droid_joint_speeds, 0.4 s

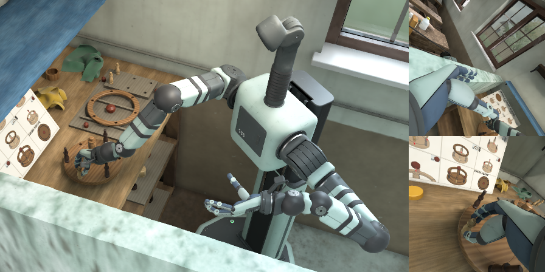R joints 111 -10 -8 79 31 -16 94, 608 -329 71, 37 -3 -93, -4 -100 2, 29, tips 12 18 105, 20 60 105, 5 60 105, -8 34 55. L joints 151 104 64 142 36 1 33, 421 217 445, 34 -93 11, -92 -31 25, 81, tips 13 10 103, 18 -89 104, 3 -89 105, -11 -90 102. Torso joints 757. Base. Camera 1026 869 1553, -44 -54 -72, -83 55 9

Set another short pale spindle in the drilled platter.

[0.40, -0.01, 0.04, 0.28, -0.01, -0.08, -0.10, 0.64, 0.000, 0.000, 0.000, 0.000, 0.000, 0.000, 0.000, 0.000, 0.000, 0.000, 0.000, 0.000, 0.00, 0.00, 0.00, 0.00, 0.00, 0.00, 0.00, 0.00, 0.000, 0.000, 0.000, 0.000, 0.000, 0.000, 0.000, 0.000, 0.000, 0.000, 0.000, 0.000, 0.000, 0.000, 0.000, 0.000]
